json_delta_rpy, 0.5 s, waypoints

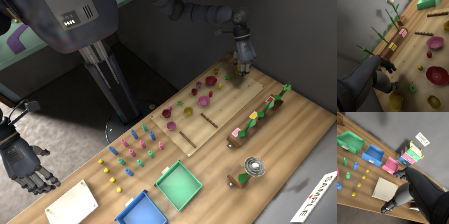R 430 -310 214, 0 0 -100, 100 0 0, 96, tips 15 -12 123, 21 106 124, 4 106 125, -13 107 122, -28 104 102. L 408 512 95, 0 -1 -100, -96 27 0, 33, tips 15 -23 125, 23 -71 126, 6 -70 126, -10 -40 66, -22 -39 60. Base. Camera 772 -32 742, -48 21 -85, 54 84 -10

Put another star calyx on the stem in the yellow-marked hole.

{"right": {"position": {"x": 0.1, "y": 0.0, "z": 0.0}}, "left": {"position": {"x": -41.9, "y": -7.2, "z": -41.3}, "rotation": {"roll": -0.1, "pitch": -0.1, "yaw": -0.9}, "thumb": {"thumb_x": 0.2, "thumb_y": -0.1, "thumb_z": 0.0}, "middle": {"middle_x": 0.0, "middle_y": -0.9, "middle_z": 0.0}, "ring": {"ring_x": 0.0, "ring_y": 0.1, "ring_z": 0.0}, "little": {"little_x": 0.4, "little_y": -0.1, "little_z": -0.5}}}
